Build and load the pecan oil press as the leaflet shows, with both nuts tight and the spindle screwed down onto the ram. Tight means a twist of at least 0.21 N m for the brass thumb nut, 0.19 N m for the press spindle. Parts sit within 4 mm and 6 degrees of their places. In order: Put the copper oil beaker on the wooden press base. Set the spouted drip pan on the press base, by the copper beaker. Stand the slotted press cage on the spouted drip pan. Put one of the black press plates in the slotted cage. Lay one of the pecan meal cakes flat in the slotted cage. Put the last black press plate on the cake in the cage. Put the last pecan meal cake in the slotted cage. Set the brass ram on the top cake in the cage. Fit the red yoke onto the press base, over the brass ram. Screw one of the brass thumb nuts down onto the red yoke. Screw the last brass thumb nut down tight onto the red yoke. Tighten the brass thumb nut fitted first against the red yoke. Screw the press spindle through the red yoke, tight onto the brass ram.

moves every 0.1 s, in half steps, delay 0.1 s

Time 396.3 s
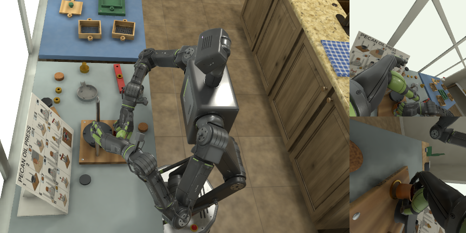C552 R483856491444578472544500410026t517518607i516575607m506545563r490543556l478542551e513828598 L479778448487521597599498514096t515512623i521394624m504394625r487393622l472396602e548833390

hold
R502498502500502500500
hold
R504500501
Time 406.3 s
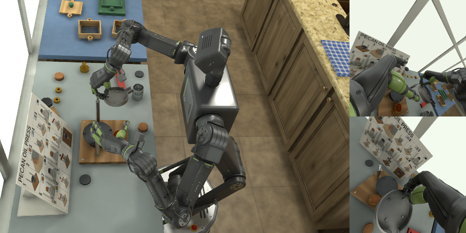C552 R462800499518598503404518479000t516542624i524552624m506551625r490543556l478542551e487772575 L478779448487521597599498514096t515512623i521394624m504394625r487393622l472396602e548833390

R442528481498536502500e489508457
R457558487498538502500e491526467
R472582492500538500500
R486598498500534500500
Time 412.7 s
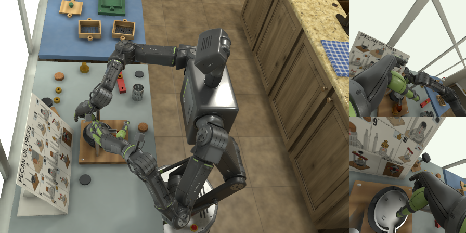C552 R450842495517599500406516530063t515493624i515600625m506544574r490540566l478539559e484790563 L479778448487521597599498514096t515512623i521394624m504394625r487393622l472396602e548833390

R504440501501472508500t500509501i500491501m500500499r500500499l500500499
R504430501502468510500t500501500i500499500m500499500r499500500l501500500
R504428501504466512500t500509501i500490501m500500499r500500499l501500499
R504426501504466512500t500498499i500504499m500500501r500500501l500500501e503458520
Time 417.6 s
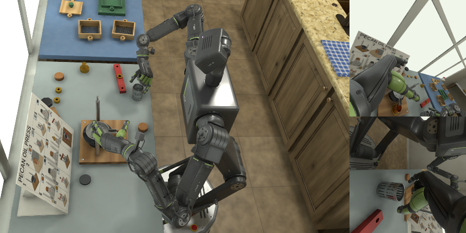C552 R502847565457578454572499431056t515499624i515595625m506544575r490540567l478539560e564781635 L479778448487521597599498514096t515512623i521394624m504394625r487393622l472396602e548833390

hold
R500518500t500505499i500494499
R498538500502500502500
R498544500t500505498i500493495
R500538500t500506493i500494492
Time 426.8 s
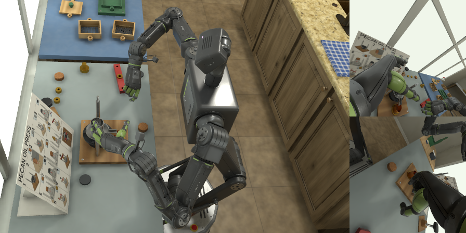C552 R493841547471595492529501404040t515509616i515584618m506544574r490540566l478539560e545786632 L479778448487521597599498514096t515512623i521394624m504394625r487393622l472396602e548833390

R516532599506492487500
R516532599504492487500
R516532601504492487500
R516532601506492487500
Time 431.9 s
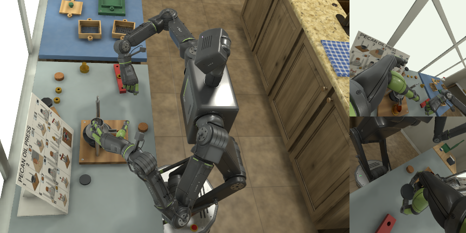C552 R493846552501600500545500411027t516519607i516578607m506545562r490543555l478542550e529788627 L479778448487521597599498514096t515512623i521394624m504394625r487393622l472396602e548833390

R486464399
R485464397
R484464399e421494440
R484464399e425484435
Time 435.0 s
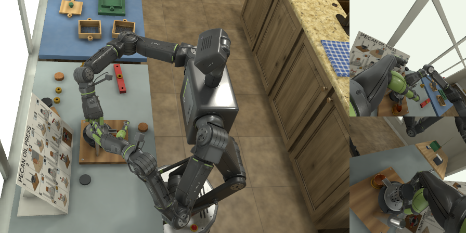C552 R461833489501600499545499411027t516519607i516578607m506545562r490543555l478542550e486787574 L479778448487521597599498514096t515512623i521394624m504394625r487393622l472396602e548833390

hold
hold
Rt500504499i501494499
Rt500499500i500499500
Rt500498500i500502502
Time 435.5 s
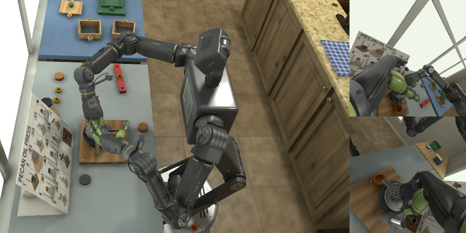C552 R461833489501600499545499411028t516518607i516578608m506545562r490543555l478542550e486787574 L479778448487521597599498514096t515512623i521394624m504394625r487393622l472396602e548833390

Rt499497501i499503503
Rt499497503i499502502m500499503r500499502l500499501
Rt499497502m500499506r500497503l501497503
R502488502r500497503
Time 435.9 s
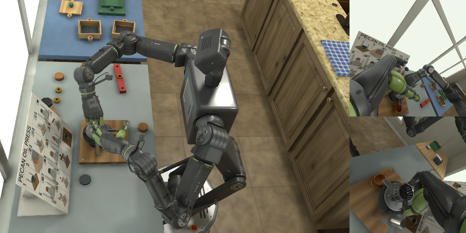C552 R461833489501600499545498411032t515515609i515579610m506544565r490542557l478540552e486787574 L479778448487521597599498514096t515512623i521394624m504394625r487393622l472396602e548833390

R502478502r500499503l501499502e500484500
R502482502m500500503r500500502l500500502
Rm500500504r500501504l500501504
R503498504m500500504r500500504l500500503
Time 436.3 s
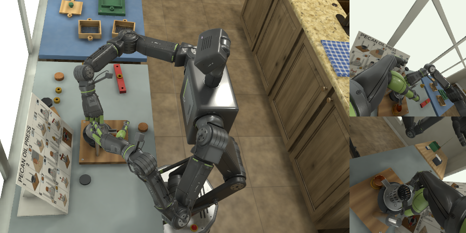C552 R461830489501600499545499411032t515514609i515580610m506544570r490541561l478539555e486785574 L479778448487521597599498514096t515512623i521394624m504394625r487393622l472396602e548833390

Rm500500503l500500504
R503494504m500500502r500500502l501499502
R503472504499506504500r500500502l501500502
R499444506500512510500m500500501r500500502
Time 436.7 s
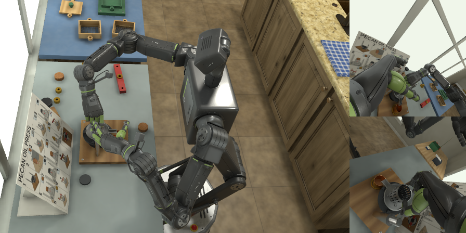C552 R461828489500600499544499410032t515514609i515580610m506544574r490541565l479539559e486784575 L478778448487521597599498514096t515512623i521394624m504394625r487393622l472396602e548833390

R490428524501518516500
R481428544499524520500e518452548
R466452566499526520500e526466563
R453484585499524520500e529492566
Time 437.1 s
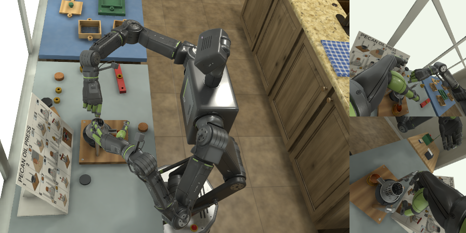C552 R456814498486599500528504404032t515514609i515580610m506544574r490541566l479539559e490775585 L479778448487521597599498514096t515512623i521394624m504394625r487393622l472396602e548833390

R448514589499520516500e528512562
R449528587498518514500e527514554
R449534585500518514500
R451534585501518516500
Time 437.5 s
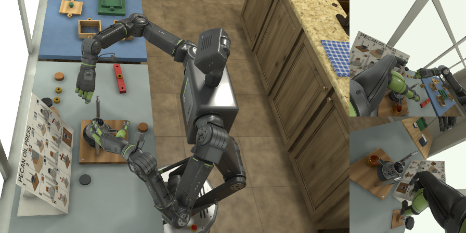C552 R443819517474597502513506401032t515514609i515580610m506544574r490541566l479539559e497778598 L478778448487521597599498514096t515512623i521394624m504394625r487393622l472396602e548833390

R451536585501518516500
R449536585501518516500
R449534585500518514500
R449534583500518514500e523516529
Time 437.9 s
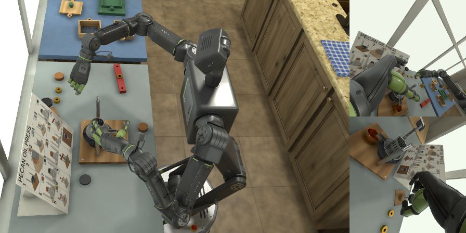C552 R431828536464593506498506400032t515514609i515580610m506544574r490541566l479539559e502783606 L479778448487521597599498514096t515512623i521394624m504394625r487393622l472396602e548833390

R451536583501518516500e520512523
R451536583501518516500
R451534583501518516500
R449534583501518516500
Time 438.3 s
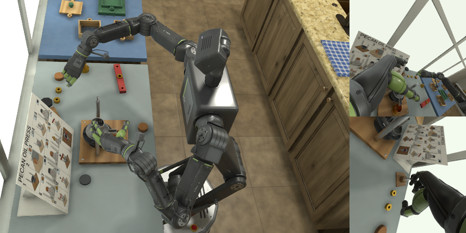C552 R419836554455588512484505401032t515514609i515580610m506544574r490541566l479539559e507787611 L479778448487521597599498514096t515512623i521394624m504394625r487393622l472396602e548833390

R449536583501516516500
R449534583501516516500
R451534583500518514500e499520496
R450532579500518514500e496520490
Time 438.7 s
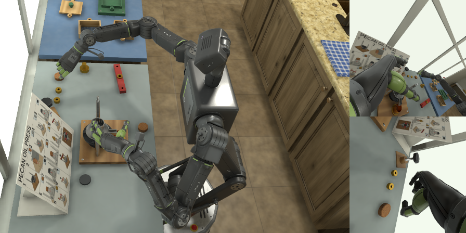C552 R407844573448583518470502405032t515514609i515580610m506544574r490541566l479539559e508792612 L479778448487521597599498514096t515512623i521394624m504394625r487393622l472396602e548833390

R457528570500516514500e490522487
R465526558500512512500
R476516538501508508500
R487506522501506506500
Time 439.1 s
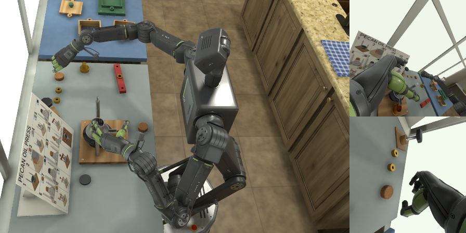C552 R398850586443579524461500408032t515514609i515580610m506544574r490541566l479539559e506797609 L479778448487521597599498514096t515512623i521394624m504394625r487393622l472396602e548833390

R495500509
hold
hold
hold
hold
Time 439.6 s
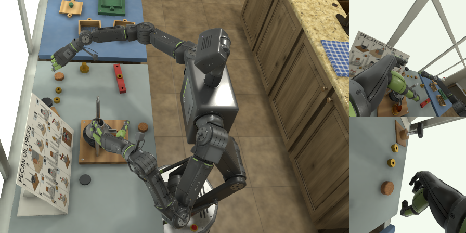C552 R397850587442578524460499408032t515514609i515580610m506544574r490541566l479539559e506797609 L479778448487521597599498514096t515512623i521394624m504394625r487393622l472396602e548833390

R502496498
R503494495
R503496495
hold
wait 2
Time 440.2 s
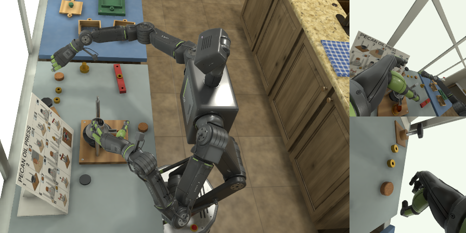C552 R397850587442578524460499408032t515514609i515580610m506544574r490541566l479539559e506797609 L479778448487521597599498514096t515512623i521394624m504394625r487393622l472396602e548833390

Li498500500m500512501r500507501l500501501
Li496500500m500543488r500533498l502518507
Li495500500m501558464r502561474l505549500
Lm502542455r502553453l507562474
Li498500500m502518467r504528453l505542452
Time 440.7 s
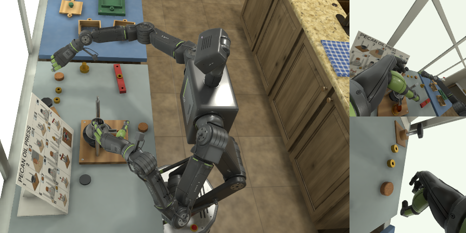C552 R397850587442578524460499408032t515514609i515580610m506544574r490541566l479539559e506797609 L479778448487521597599498514076t515512623i517395624m505448601r487446607l474434607e548833390

Lm501504486r502506474l503514463
Lm500502493r500501492l500498483
Lr500500495l500499494
Lm500500497
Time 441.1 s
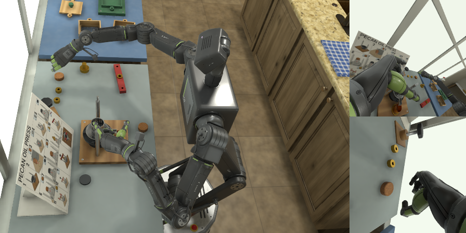C552 R397850587442578524460499408032t515514609i515580610m506544574r490541566l479539559e506797609 L479778448487521597599498514072t515512623i515394624m506457576r490460570l478461562e548833390

L503500504498502502500
L500504514495504505500r500500499
L500506524489508510500
L499510535484512513500
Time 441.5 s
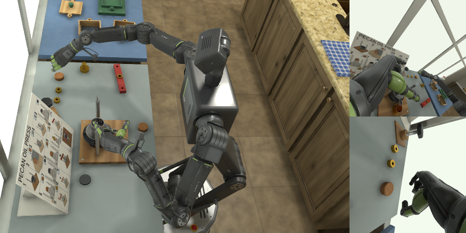C552 R397850587442578524460499408032t515514609i515580610m506544574r490541566l479539559e506797609 L478779451488524596599501512072t515512623i515394624m506456574r490460567l478461560e547833391

L499516545481514517500e485494505
L499520555477518522500e483494505
L500524565474522526500e477492508
L504528572470524529500e471492511
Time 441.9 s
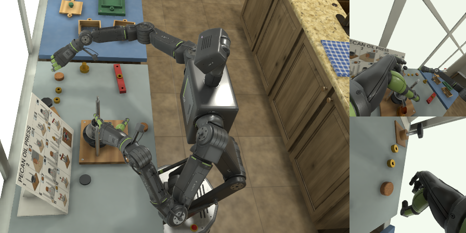C552 R397850587442578524460499408032t515514609i515580610m506544574r490541566l479539559e506797609 L478784461496538592599516498072t515512623i515394624m506456574r490460566l478461560e542832392

L508534576469526533500e469492511
L511538581468530538500e469490511
L518544584464534542500e468488513
L522548586465536546500e466486516
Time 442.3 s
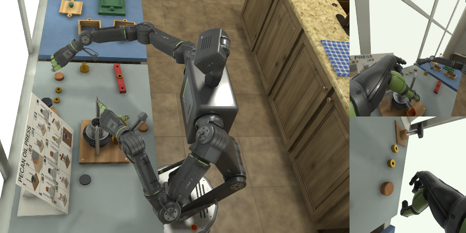C552 R397850587442578524460499408032t515514609i515580610m506544574r490541566l479539559e506797609 L480793479502560580588537470072t515512623i515394624m506456574r490460566l478461560e535829395

L526554585465538548500e466486516
L531558582464540550500e464482516
L537560579466542552500e466480516
L540564573468544554500e468480515
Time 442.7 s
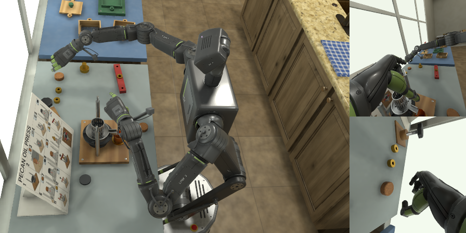C552 R397850587442578524460499408032t515514609i515580610m506544574r490541566l479539559e506797609 L485807497497580560556551435072t515512623i515394624m506456574r490460566l478461560e528826398

R504496497 L543568564468546554500e468478513
L545570555470546553500e468478515
L546570547474546551500e472478513
L545568539475546549500e474476512
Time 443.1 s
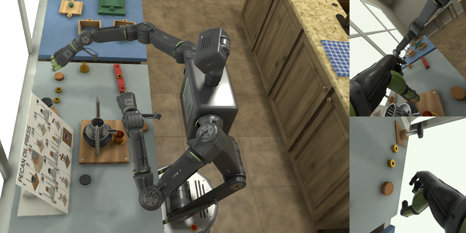C552 R397850587442578524460499408032t515514609i515580610m506544574r490541566l479539559e506797609 L493823510481588544508546412072t515512623i515394624m506456574r490460566l478461560e521821401

L544566531479546546500e476476512
L542564524481544544500e478478512
L541560516482540539500e479480509
L538554508485538535500e483480509
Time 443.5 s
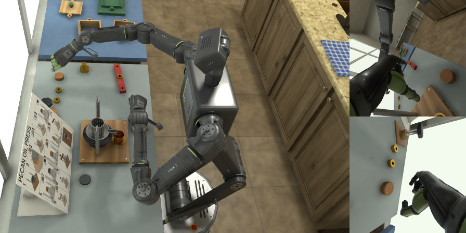C552 R397850587442578524460499408032t515514609i515580610m506544574r490541566l479539559e506797609 L502837517465585539465526410072t515512623i515394624m506456574r490460566l478461560e516816404

L533548505489534530500e485480506
L528542499490530526500e487482506
L526536498491526522500e489486506
L520528497493522517500e491488506
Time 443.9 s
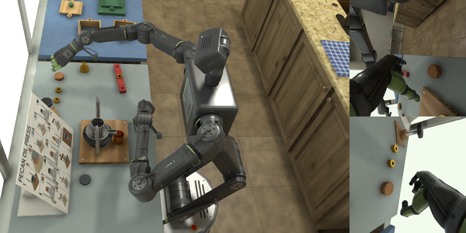C552 R397850587442578524460499408032t515514609i515580610m506544574r490541566l479539559e506797609 L508848518456580541439507421072t515512623i515394624m506456574r490460566l478461560e513813405

L516518497496516511500e493490505
L510512496497508507500e494492503
L506504497499504504500e496496503
hold
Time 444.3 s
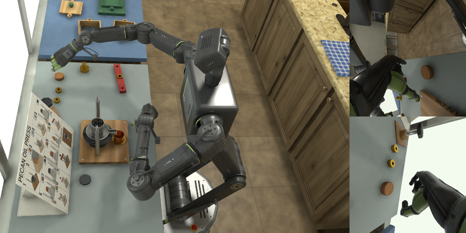C552 R397850587442578524460499408032t515514609i515580610m506544574r490541566l479539559e506797609 L510852517454578543431500427072t515512623i515394624m506456574r490460566l478461560e512811406

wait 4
L504498497
hold
L504498497
hold
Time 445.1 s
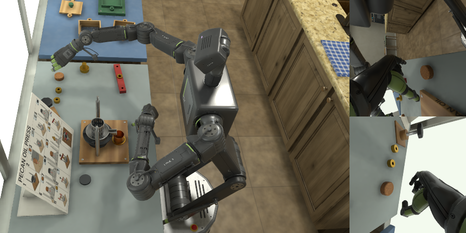C552 R397850587442578524460499408032t515514609i515580610m506544574r490541566l479539559e506797609 L511852517454578543431500428072t515512623i515394624m506456574r490460566l478461560e512811406

hold
L504516499t500494502i500506502
L504534499t500488502i500511502
L506544497t500489501i500512501
L506544497500500500500t500490499i500511497
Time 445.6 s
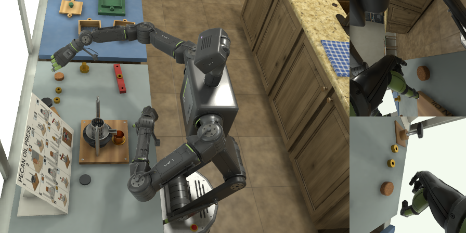C552 R397850587442578524460499408032t515514609i515580610m506544574r490541566l479539559e506797609 L511858517454578543431500428055t515502625i515406626m506456574r490460566l478461560e514815406

L504528497t500492494i500508493
Lt500495496
Lt500497497i499500500
L502498500t500493501i500506500m500500499r500500498l501500499
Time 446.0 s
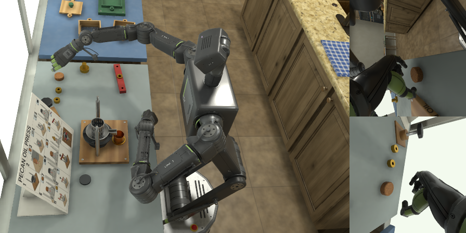C552 R397850587442578524460499408032t515514609i515580610m506544574r490541566l479539559e506797609 L511862517454578543431500428044t515494621i515413620m506456574r490460566l478461560e515817406

L502500500t500497497i500505493m501500500r500500499l501500500
L502512500t500496491i500503492m500500501
L502526498i500501492m500500501r500500501
L502530498t500498492i501503493
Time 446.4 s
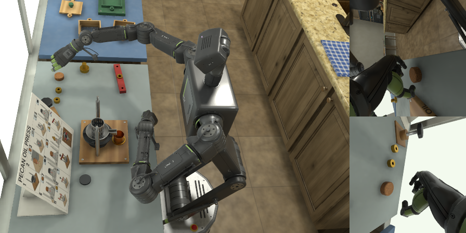C552 R397850587442578524460499408032t515514609i515580610m506544574r490541566l479539559e506797609 L511865517454578543431500428035t515488613i515419613m506456575r490460566l479461560e516818406

L502526498t501496494i501504495
L504514499t501496495i501504497
Lt500496497i500504499
L502498500t500499500i500501500
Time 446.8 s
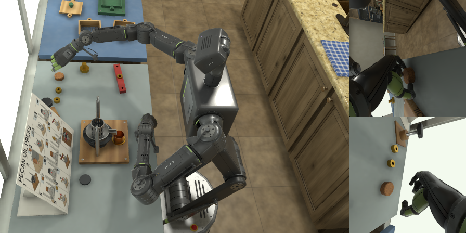C552 R397850587442578524460499408032t515514609i515580610m506544574r490541566l479539559e506797609 L511869517454578543431500428029t516484607i516423608m506456575r490460566l479461560e517820406

L502498498t499498500i500502499m500500498r500500499l500500499
L502498498t500498500i501503499m500500497r500500497l500500498
Lm500500497l500500497
Lt500496499i500504500m500500497r500500497
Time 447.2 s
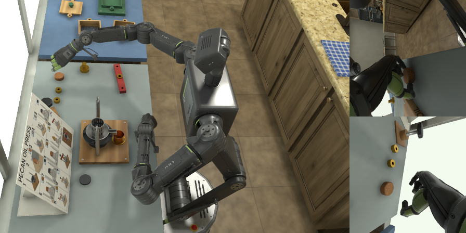C552 R397850587442578524460499408032t515514609i515580610m506544574r490541566l479539559e506797609 L511869517454578543431500428028t516484608i517424607m506456572r490460564l479461558e517820406

L502496500m500500497r500500497l501500497
L502486500m500500497l501499498
L502472498t501496499m500500497r500499498l500499498
L499446496498492500500
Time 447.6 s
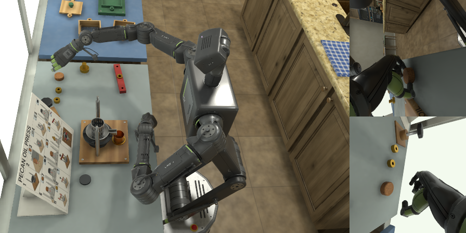C552 R397850587442578524460499408032t515514609i515580610m506544574r490541566l479539559e506797609 L511866517454578543431500428027t516482607i516425608m506456568r490460561l479460555e516819406

L497422494498482500500
L484408490500476500500t500497499i501504499m500500499r499499499l500499499
L467406481500474500500
L449414472500474500500
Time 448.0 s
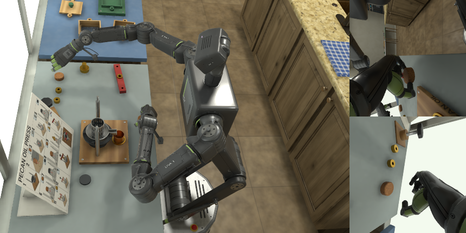C552 R397850587442578524460499408032t515514609i515580610m506544574r490541566l479539559e506797609 L506848515448578535444499417026t517482607i517426608m506456567r490459560l478459554e514813405

L436426466500474500500
L425438461500476500500
L420448456500478502500
L416454455500478502500
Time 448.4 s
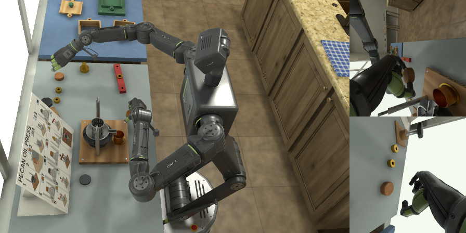C552 R397850587442578524460499408032t515514609i515580610m506544574r490541566l479539559e506797609 L490834506442578524460499408025t517482607i517426607m506456567r490459559l478459554e514803399

L416458455500478500500
L414460455500478500500
L411464453500480502500
L416478457500478502500
